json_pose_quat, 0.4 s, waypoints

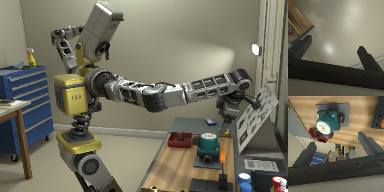R 334 -577 233, 11 47 -88, -64 -65 -42, 100. L 311 448 404, 0 0 -100, 0 100 0, 110. Base. Camera -445 -1285 615, 51 82 -25, 85 -53 -4
{"right": {"position": [0.334, -0.577, 0.233], "rotation": [0.246, -0.906, 0.342, 0.034], "gripper": 0.100}, "left": {"position": [0.311, 0.448, 0.404], "rotation": [0.000, 0.002, -1.000, 0.000], "gripper": 0.110}, "base": [0.000, 0.000, 0.000]}

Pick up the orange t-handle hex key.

{"right": {"position": [0.276, -0.640, 0.231], "rotation": [0.090, -0.995, -0.026, -0.021]}, "base": [0.000, 0.000, 0.001]}
